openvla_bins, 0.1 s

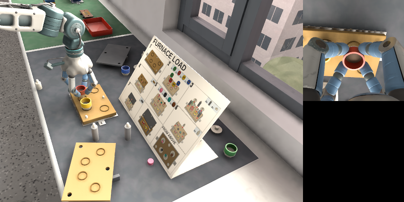R -279 -46 956, -7 76 65, 22 -62 75, 33, tips 0 -25 157, 26 0 157, 0 27 157, -27 0 157. Base. Camera 667, 6 -76 -64

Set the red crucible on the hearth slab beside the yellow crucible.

128 130 130 128 128 128 29 128 128 128 128 128 128 128 128 128 128 128 128 128 128 128
